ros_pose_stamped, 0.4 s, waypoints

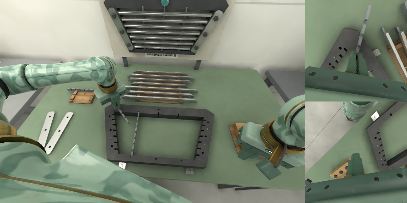R 322 -179 152, -1 1 -100, 15 99 0, 0. L 364 312 76, 0 1 -100, 87 -49 0, 4. Base. Head 23 53. Camera 125 30 543, 56 24 -80, 40 -92 0
right_pose: {position: {x: 0.3221, y: -0.1788, z: 0.1521}, orientation: {x: -0.078, y: -0.997, z: -0.003, w: 0.003}}
right_gripper: {position: 0.0000}
left_pose: {position: {x: 0.3639, y: 0.3125, z: 0.0759}, orientation: {x: -0.863, y: -0.505, z: -0.003, w: 0.001}}
left_gripper: {position: 0.0041}
base: {forward: 0.0000, left: 0.0000, turn_left: 0.000}
head: {pan: 0.408, tilt: 0.920}

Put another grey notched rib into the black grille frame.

right_pose: {position: {x: 0.3223, y: -0.1789, z: 0.1518}, orientation: {x: -0.078, y: -0.997, z: -0.003, w: 0.004}}
left_pose: {position: {x: 0.3525, y: 0.1968, z: 0.0765}, orientation: {x: -0.955, y: -0.296, z: -0.001, w: 0.001}}
left_gripper: {position: 0.0002}
head: {pan: 0.407, tilt: 0.919}
